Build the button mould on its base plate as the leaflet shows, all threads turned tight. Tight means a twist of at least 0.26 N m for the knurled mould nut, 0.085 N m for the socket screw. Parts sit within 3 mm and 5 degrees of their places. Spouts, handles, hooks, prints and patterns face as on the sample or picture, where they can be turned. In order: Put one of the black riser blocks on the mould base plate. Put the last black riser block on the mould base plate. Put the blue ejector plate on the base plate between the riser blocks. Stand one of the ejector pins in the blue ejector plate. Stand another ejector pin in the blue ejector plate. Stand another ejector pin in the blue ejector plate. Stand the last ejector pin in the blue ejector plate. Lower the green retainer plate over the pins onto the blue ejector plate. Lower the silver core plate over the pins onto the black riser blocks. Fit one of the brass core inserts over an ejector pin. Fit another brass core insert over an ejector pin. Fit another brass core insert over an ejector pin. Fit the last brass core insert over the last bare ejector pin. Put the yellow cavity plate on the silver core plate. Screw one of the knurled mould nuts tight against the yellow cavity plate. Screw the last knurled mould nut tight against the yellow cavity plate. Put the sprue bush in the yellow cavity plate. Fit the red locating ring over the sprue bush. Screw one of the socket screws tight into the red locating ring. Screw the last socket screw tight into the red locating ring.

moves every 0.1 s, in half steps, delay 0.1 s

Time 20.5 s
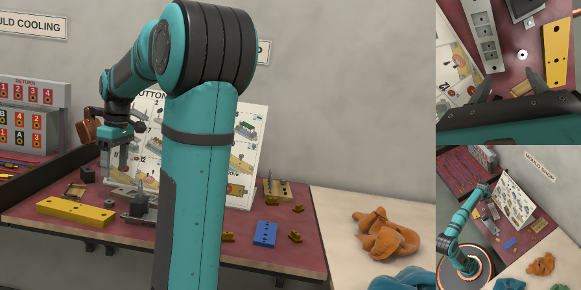C514 R443591505500600499465500406072

R399498612502534499500
R402498608500542500500
R408498605500554500500
R426500586501564502500
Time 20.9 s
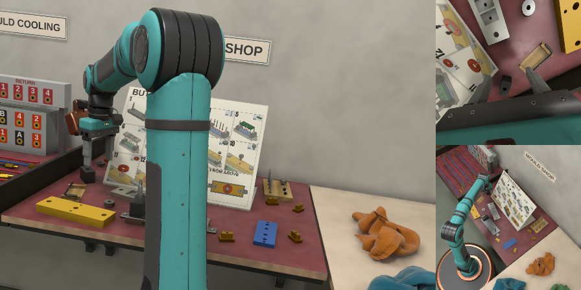C514 R425591525501600500446500416072

R451504559501568502500
R474512532501560502500
R490518513501542501500
R496520505502526501500
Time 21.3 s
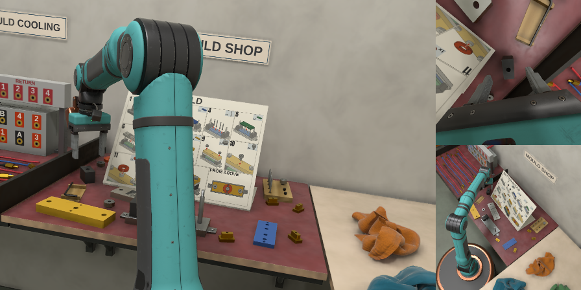C514 R418592534500600500423500436072

hold
hold
hold
hold
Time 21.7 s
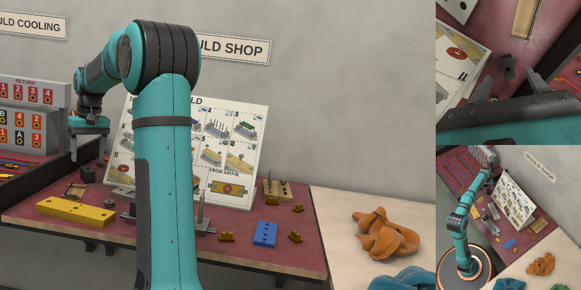C514 R417595535500600500416500445072

R501510498500502500478
R501522498
R501536498500504500500
R501540498
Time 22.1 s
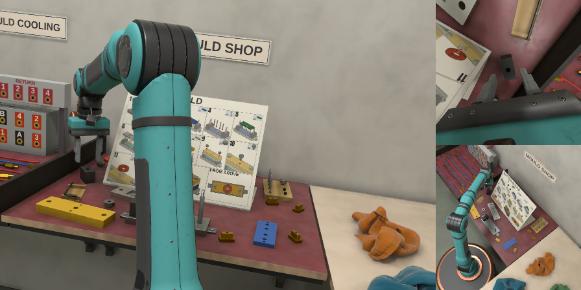C514 R417596535500600500416500446050

R501536498
R501528498
hold
hold
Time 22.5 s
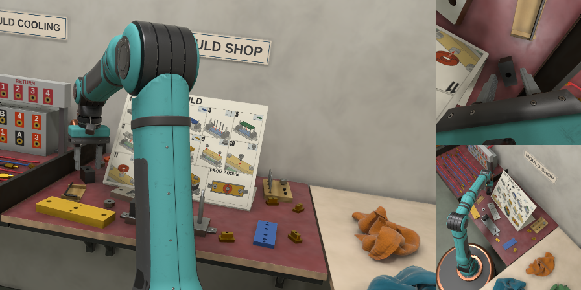C514 R417603535500600500415500447050

hold
hold
R500498496501500498460
R500498496501500498460
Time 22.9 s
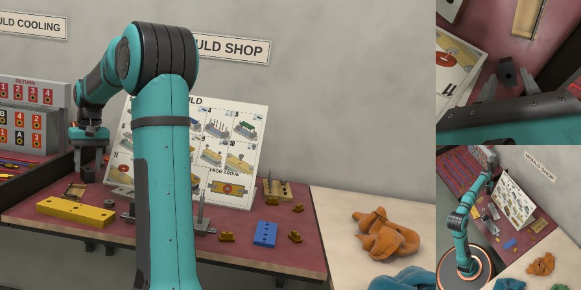C514 R417603535500600500415500447050

R499498497500500500460
R501496498500500500490
R501496498500500500490
R501496498500500500490
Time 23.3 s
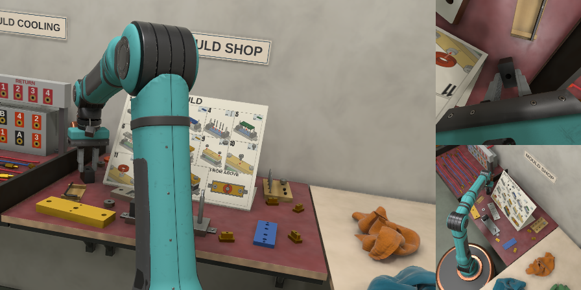C514 R417604535500600500415500447029

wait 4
R503476495
R510454492500502500500
R531430477500506500500
R557416458500514500500
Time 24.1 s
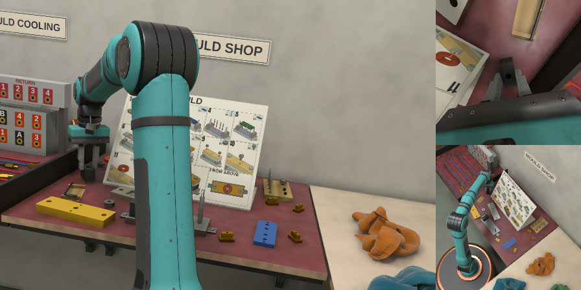C514 R418600535500600500415500447029

R586422438500520500500
R603434424500524500500
R616450416500526500500
R621460414500528500500
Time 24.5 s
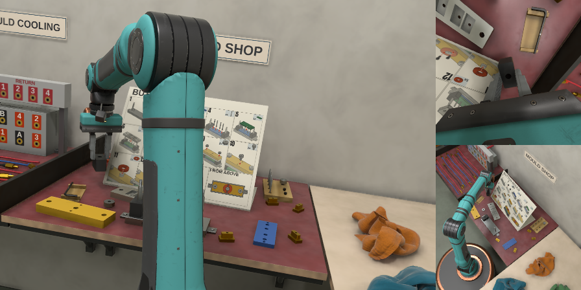C514 R430589526500600500410500456029

R621464411501528498500
R623466411501528498500
R622468410501528498500
R624468409500528500500
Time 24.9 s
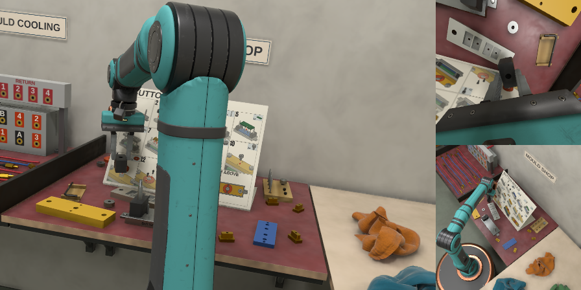C514 R448584513500600500405500470029

R623468410500528500500
R624466410500528500500
R624466412500528498500
R624468411498528498500
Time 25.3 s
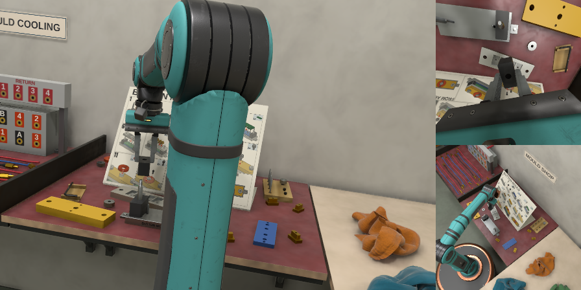C514 R467580500499600500401499484029

R624468411498528498500
R624468410500528500500
R622468410500528500500
R619470413500528498500
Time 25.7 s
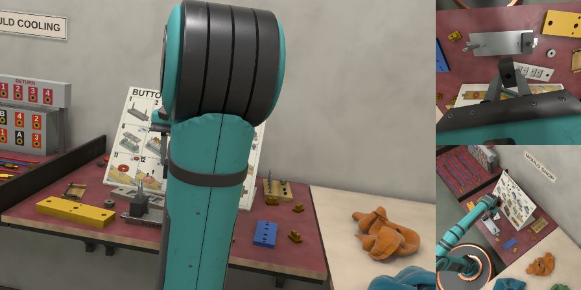C514 R486575486499600500400499499029

R609480421500524498500
R593490432500522498500
R566506450
R541514469500510498500
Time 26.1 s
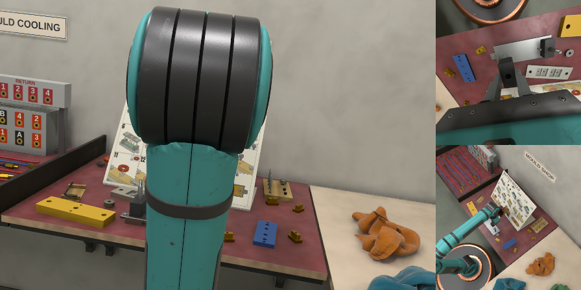C514 R504573474499600501401499513029

R520514485
hold
hold
hold
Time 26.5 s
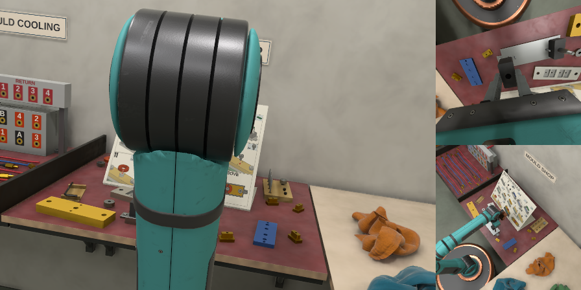C514 R506575472500600500401500515029

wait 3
R498498500
hold
hold
R498502498500498500500
R500506498
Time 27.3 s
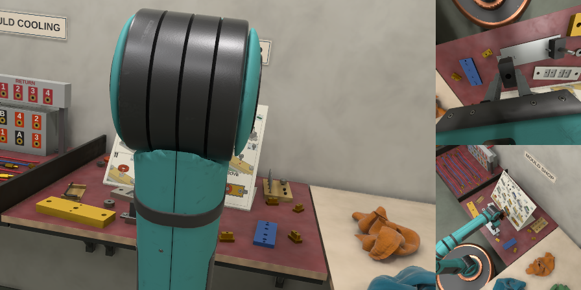C514 R506575472500600500401500515029

R500512498
R500516498
R500520498
R500526498
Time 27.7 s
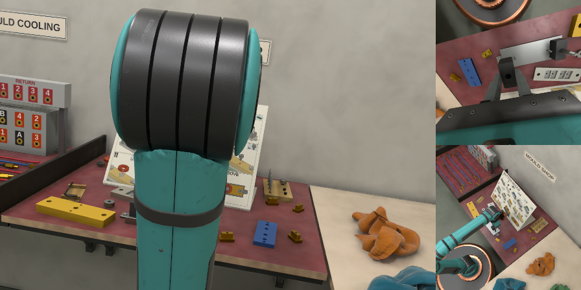C514 R506578472500600500401500514029

R500534498
R500538498
R498542498
R500542498
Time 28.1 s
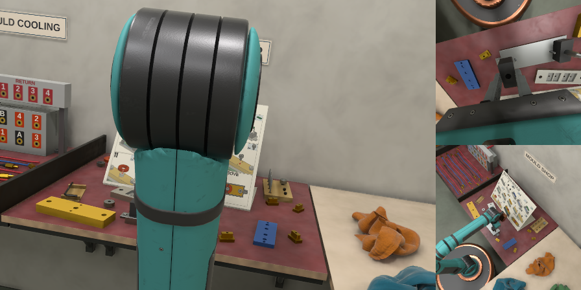C514 R506583472500600500401500514030

R500544498
R500542498
R500544498
R500544498
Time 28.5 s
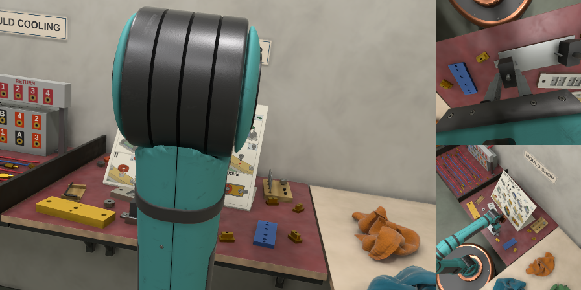C514 R506590472500600500401500514029

R500542498
R500540498
R500530498
R500520500
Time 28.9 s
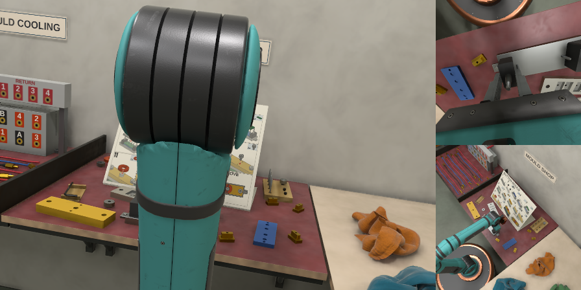C514 R506597472500600500401500514029

R500510500
hold
hold
R500500500500500500540
R500500498500500500540
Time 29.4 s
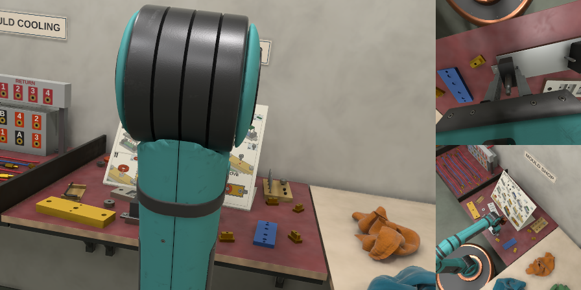C514 R506599472500600500401500514029

R500500498500500500532
hold
R498496498
R498480498
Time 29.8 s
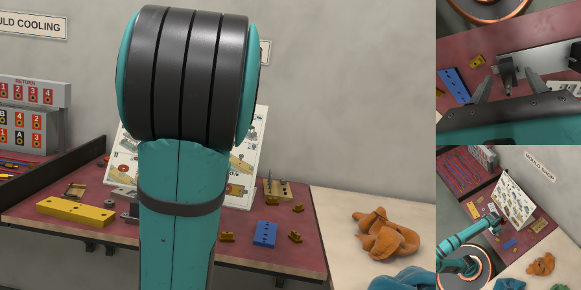C514 R506599472500600500401500514069

R500458498
R504424497
R512400496
R538396495
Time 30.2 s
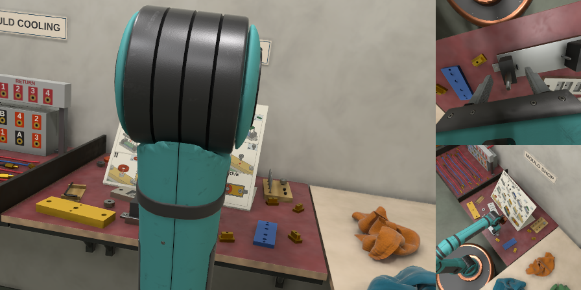C514 R506593472500600500401500514070

R567414490500502500500
R599456486500504500500
R615496483500506500500
R625530481500506500500
